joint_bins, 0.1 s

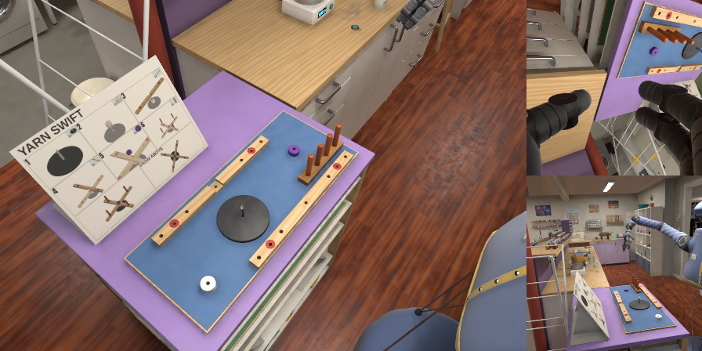R joints 28 106 -9 119 -60 37 41, 587 -506 304, 37 50 -78, -12 86 49, 48, tips 0 -36 177, 15 34 178, -15 34 178. Torso joints 591. Camera 408 523 908, 31 -50 -81, -85 -53 0

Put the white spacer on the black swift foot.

132 122 127 128 129 128 128 80 128 128 128 128 128 128 128 128 128 128
